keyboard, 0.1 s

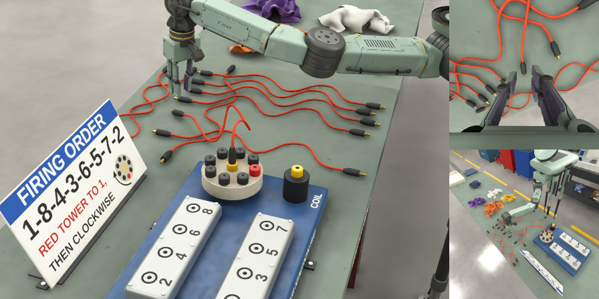R -115 805 1470, -5 100 4, -80 -2 -61, 28. Base. Camera 911, 0 57 82, 100 0 0

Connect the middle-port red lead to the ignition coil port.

> f10 w2 q1
